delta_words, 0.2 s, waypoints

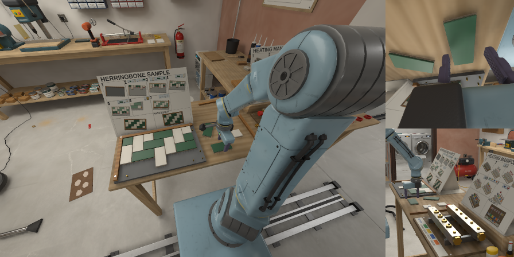R 134 494 391, 1 100 0, 25 0 -97, 59. Base. Head -15 47. Camera 534, 0 73 68, 100 0 0

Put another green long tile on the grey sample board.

R down 12 away 1 B500500500
